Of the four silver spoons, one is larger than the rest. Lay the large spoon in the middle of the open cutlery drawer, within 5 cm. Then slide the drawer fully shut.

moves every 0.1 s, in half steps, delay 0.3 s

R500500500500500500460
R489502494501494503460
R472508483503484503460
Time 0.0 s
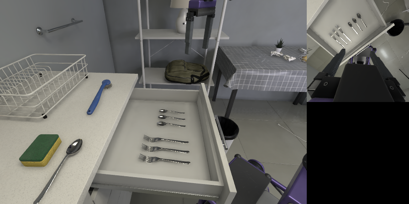C534 R536543389500600499578500562080e602481331

R457512471502474505466
R447514465503468508500
R442516461505464508500
R440516460505464508500
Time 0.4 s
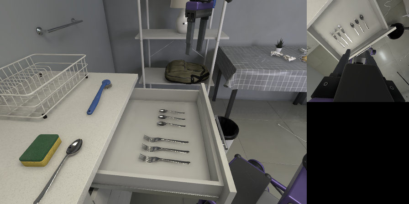C534 R532544386499600500573501569040e602481331

R439516462503464510500
R440516460503464510500
R440516460505464508500
R440514460505464508500
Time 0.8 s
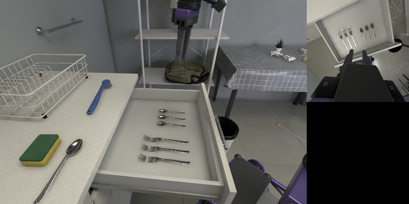C534 R519547377492600502551502586028e600481330

R440516460503466510500
R440516460503466510500
R441516458505464508500
R442516461505464508500
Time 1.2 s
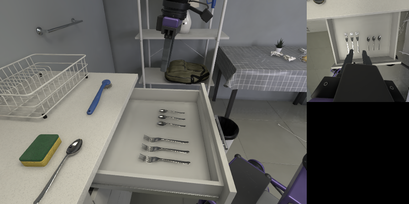C534 R506551368485599502526502597028e596482330

R440514460505464510500
R441516458505464510500
R441516458503464508500
R442516461503464508500
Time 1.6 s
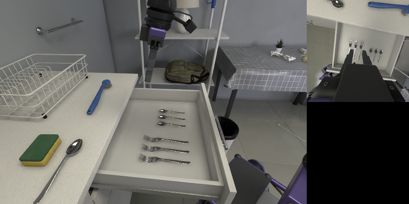C534 R493555359478598500498500600028e591484331

R443516459505464510500
R441514458505464510500
R440514460505466508500
R441516458505466508500
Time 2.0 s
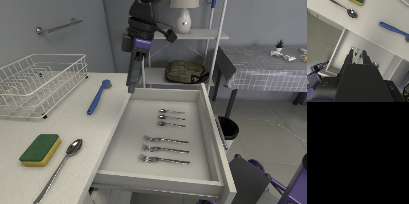C534 R480558350472596496471496596028e584488333

R443516457503464510500
R443518459503464510500
R442520461505464508500
R443520457505464508500
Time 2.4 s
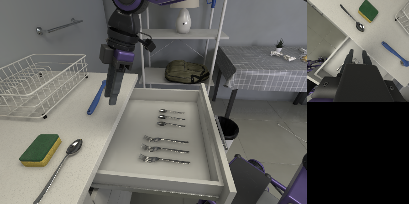C534 R467562340468594491446490584028e576493334

R445522460503466510500
R446524462503466510500
R446530461505464510500
R448534461505464510500
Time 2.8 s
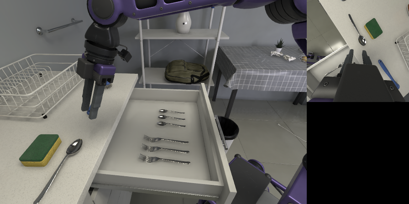C534 R454566331465592484426483566028e566501336

R453540465503468508500
R459550472503472508500
R470550478502480505500
R483540487
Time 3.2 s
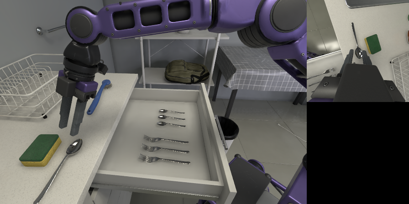C534 R443573322464590477413476543028e556512336

R491526495
hold
hold
hold
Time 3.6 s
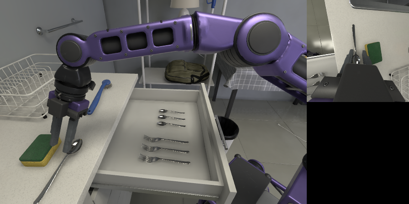C534 R438583318465590474409474532028e549522335

R500502500
R499518497
R496534494502500501500
R494538493
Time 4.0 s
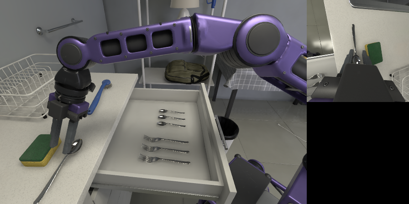C534 R437583318464590474409473532028e548522335

R497538492
R495534496
R495526496
hold
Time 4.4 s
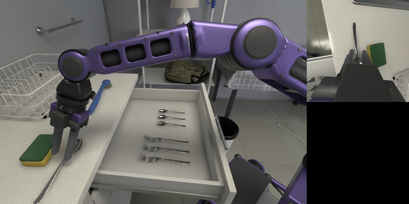C534 R436590317464590475409473532028e547524335

R500504500
hold
hold
R500500500500500500472
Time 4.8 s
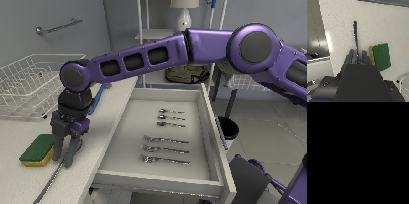C534 R436595316464590475409473532028e546526335

hold
hold
hold
hold
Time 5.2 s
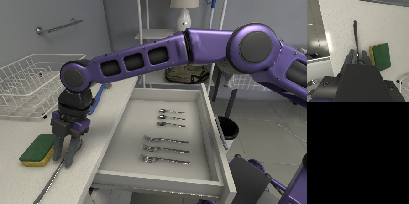C534 R436595316464590475409473532020e546526335

hold
R502498501
R504482501
R507464505
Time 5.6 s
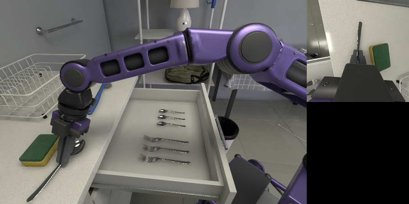C534 R436595316464590475409473532005e546526335

R523452517500504500500
R544450531498510499500
R557460541494522498500
R560478546491530495500
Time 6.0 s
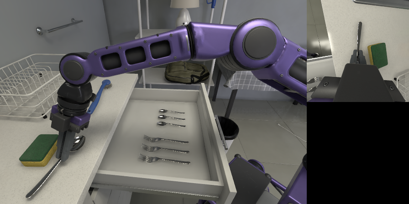C534 R437590317464590475409473532005e547524335

R561492549491534495500
R563500547493534495500
R563504547493534495500
R563506549492534493500
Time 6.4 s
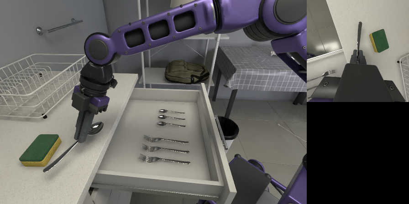C534 R451583328461590478418477553005e562506340

R561508547492534493500
R561510547491534495500
R563512549493534495500
R563512547493534495500
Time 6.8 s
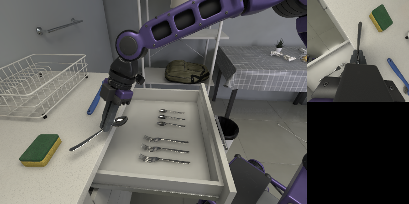C534 R463584338460590483432483571005e571499341

R562512545491534495500
R563514549491534495500
R560516550493534495500
R557518552493534495500
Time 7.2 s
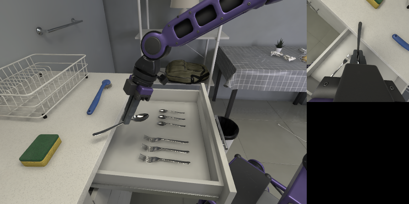C534 R477586348459591489453489588005e581492341

R552524554491534495500
R547530556491534495500
R538538557494534493500
R527546557494534493500
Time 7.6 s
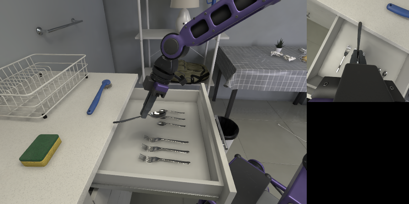C534 R490590360460591494477497597005e588488340

R520554555493530495500
R512560554494522498500
R504570546498512499500
R500574539
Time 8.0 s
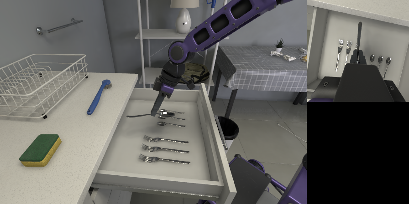C534 R497599373463593499503503600005e588489343

R498560523
R496540509
R499518502
hold
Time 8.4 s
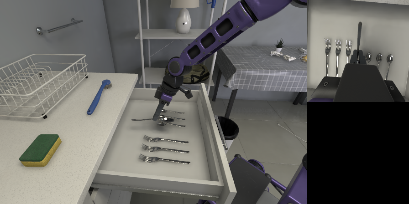C534 R498615382464593500511504599005e582496352

R500500500
hold
R500502500
R496514499
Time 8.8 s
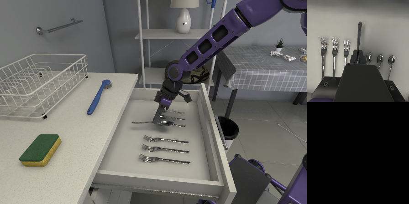C534 R498618383464593500511504599005e580499354

R492528499
R487538501498500499500
R487538501
R491532501
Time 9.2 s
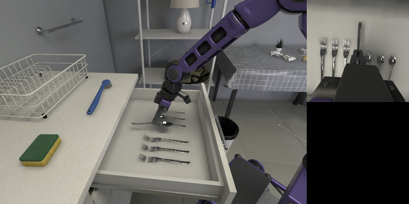C534 R497621383464593500511504599005e579500355

R497522501
R500518500
R498516499
R498508499
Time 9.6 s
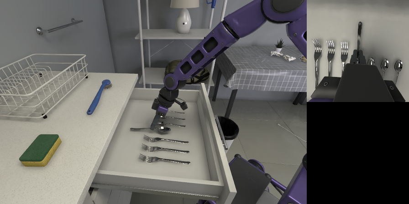C534 R495628383464593499511505599005e575505358

hold
hold
R500506500500500500521
hold
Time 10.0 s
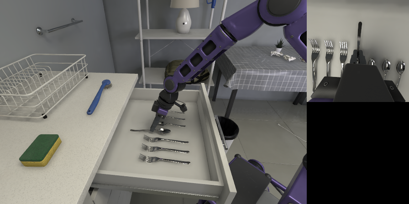C534 R495630383464593500511505599005e574507359

R500502500
hold
R502490501
R504472501
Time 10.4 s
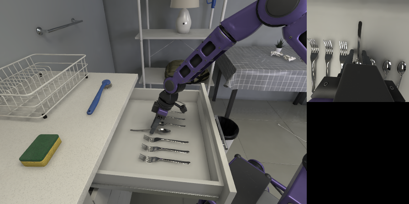C534 R495631383464593500511505599026e574507359

R514452503
R533436508500500504500
R555434514501500509500
R571440521502500511500
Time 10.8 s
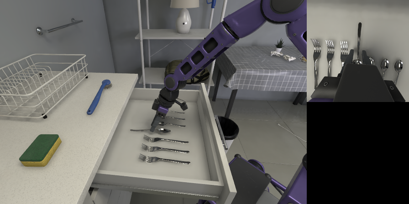C534 R496627383464593500511505599026e575505358

R581450524503500514500
R586458526503500514500
R589464525503500514500e599474503
R589470525501500513500
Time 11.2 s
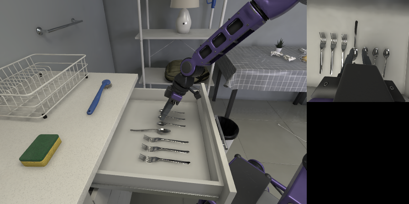C534 R509613387457590501511504599026e590495357

R589472525501500513500
R588474527503500514500
R590476528503502514500
R594478529501502513500e602504489
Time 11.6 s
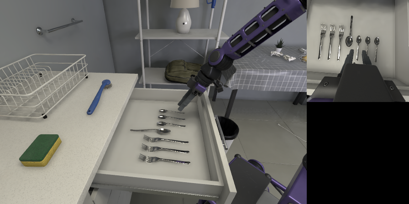C534 R528605393447585503511503599026e613489358

R596480530501500513500e602510485
R595488532503500514500e604520490
R594504535503500516500e604534501
R587524537503500516500e601552517
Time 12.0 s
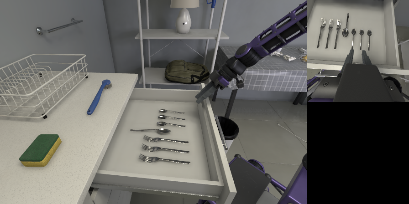C534 R548599399439579505511502599026e636489357

R573548538503500514500e592568533
R554570539503502510500e576582548
R532582534502502507500e556586555
R512584526e530578556
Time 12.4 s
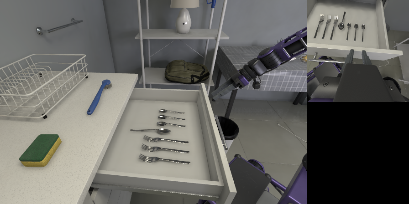C534 R567602407429570507511501599026e659496357

R497574518500500500500e511564551
R491552512
R492530505
R495514502
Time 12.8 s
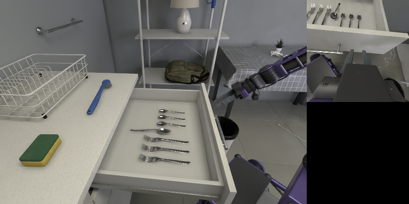C534 R573619413426567508512501599026e672514369

hold
hold
R487498501
R473496505
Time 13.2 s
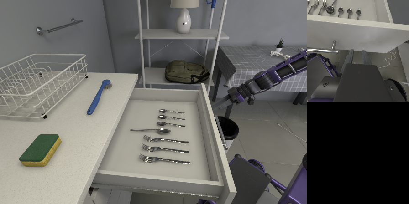C534 R571625415426567508512501599026e672521375

R467498507
R467498507
R461498507
R450498507
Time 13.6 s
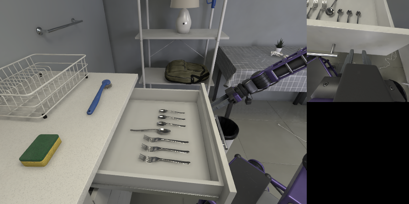C534 R567625415426567508512501599026e669521377

R426498510
R410498513
R398498515
R396498516
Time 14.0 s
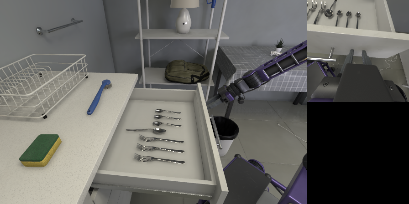C534 R558625416427567508511501599026e664522380

R394498515
R396498514
R396498514
R396498514
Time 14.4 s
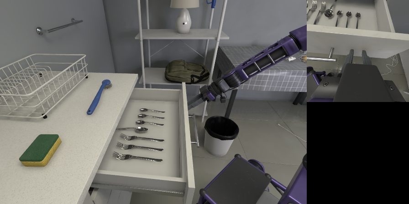C534 R536625419427567508511501599027e648524389

R396498514
R397498512501500503500
R397498512
R396498514
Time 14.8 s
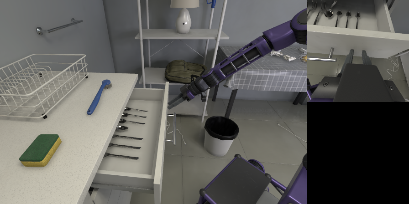C534 R513625422427568508511501599026e627525393

R396498514
R399498513
R403498513
R408498510e406524467
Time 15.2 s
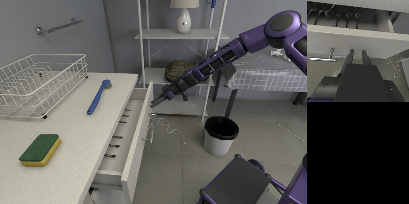C534 R491625424426567508511501599026e606528392

R428498509e426522470
R448498506e451522482
R467502507
R473502505
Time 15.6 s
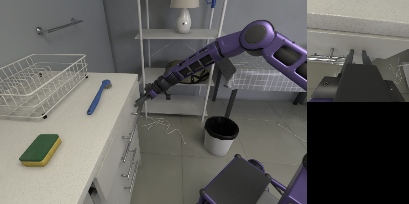C534 R470625426426567508511501599026e584533386

R477502504
R481500504
R490500503
hold
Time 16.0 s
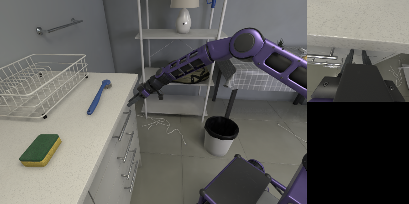C534 R462625427426567508511501599026e575537383

hold
R511488500500500500540
R531476497500500500540
R560462493500500500540
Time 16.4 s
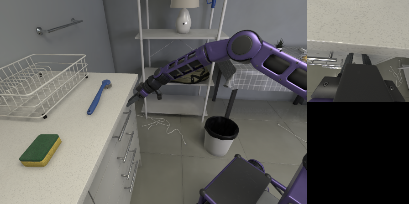C534 R461625427426567508511501599026e573538382

R576452492500500500537
R581448490
R576452490
R560464493
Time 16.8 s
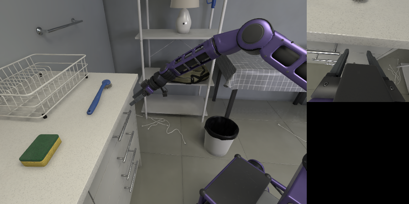C534 R472617426426567508511501599072e584527383

R538478495
R519490496
hold
hold
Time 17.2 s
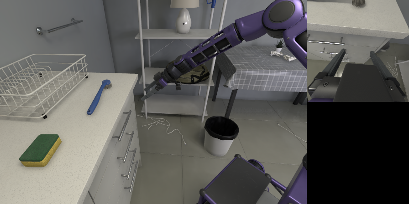C534 R485609425426567508511501599080e595518383

hold
hold
hold
hold
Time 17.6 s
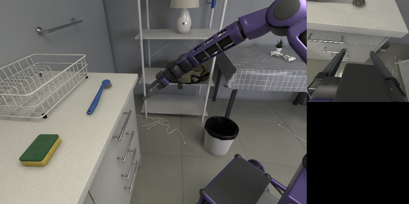C534 R486608425426567508511501599080e597516383

hold
hold
hold
hold
